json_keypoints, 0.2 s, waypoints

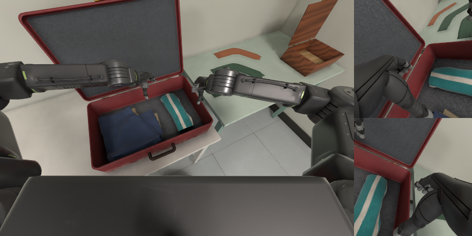R 501 -90 981, 5 17 -98, 100 7 7, 81, tips 13 -12 102, 18 89 104, 3 91 105, -10 91 102, -24 89 85. L 527 125 982, 4 -15 -99, -97 23 -8, 81, tips 13 12 102, 18 -90 103, 3 -91 104, -10 -91 101, -24 -88 85. Base. Head 0 60. Camera 121 0 1416, 50 0 -87, 0 -100 0
{"right": {"points": [494.3, -110.8, 1099.3, 450.6, -93.8, 977.9, 550.8, -86.8, 984.5], "thumb": [12.8, -11.7, 102.4], "index": [17.7, 89.5, 104.1], "middle": [3.2, 91.2, 104.7], "ring": [-10.2, 91.1, 101.8], "little": [-23.9, 89.0, 85.0]}, "left": {"points": [521.6, 143.5, 1100.9, 477.8, 137.0, 978.6, 575.3, 113.5, 986.3], "thumb": [12.9, 12.5, 102.3], "index": [17.8, -90.4, 103.3], "middle": [2.9, -91.2, 104.1], "ring": [-10.5, -91.4, 101.3], "little": [-23.7, -88.4, 85.4]}, "base": [0.0, 0.0, 0.000], "head": [0.002, 1.048]}

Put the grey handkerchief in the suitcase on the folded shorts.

{"right": {"points": [494.6, -108.4, 1103.6, 454.2, -84.5, 982.3, 554.1, -94.1, 988.8], "index": [17.8, 91.1, 103.9], "middle": [3.2, 91.4, 104.7], "ring": [-10.2, 91.3, 101.7], "little": [-23.9, 89.3, 85.2]}, "left": {"points": [516.6, 153.2, 1105.0, 472.2, 141.5, 983.2, 571.2, 125.0, 990.3], "thumb": [13.0, 12.4, 102.4], "index": [17.9, -90.2, 103.2], "middle": [3.0, -91.4, 104.1], "ring": [-10.9, -91.4, 101.0], "little": [-23.2, -89.0, 85.4]}, "base": [0.0, -0.1, 0.000], "head": [0.000, 1.048]}
